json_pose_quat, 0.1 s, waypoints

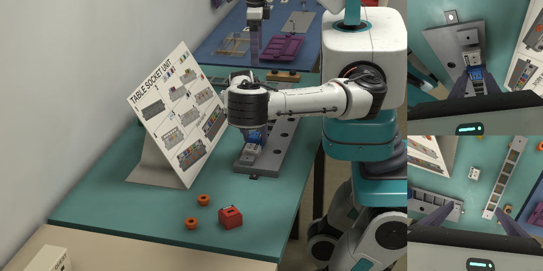R 350 -329 177, 0 0 -100, 0 -100 0, 128. L 327 10 54, -8 -45 -89, 99 -17 0, 44. Base. Camera 171 1582 965, 17 -85 -49, -99 -16 -7
{"right": {"position": [0.350, -0.329, 0.177], "rotation": [0.000, -1.000, 0.000, 0.000], "gripper": 0.128}, "left": {"position": [0.327, 0.010, 0.054], "rotation": [0.151, 0.743, 0.626, -0.180], "gripper": 0.044}, "base": [0.000, 0.000, 0.000]}

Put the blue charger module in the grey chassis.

{"left": {"position": [0.327, 0.010, 0.050], "rotation": [0.152, 0.741, 0.629, -0.179], "gripper": 0.034}}
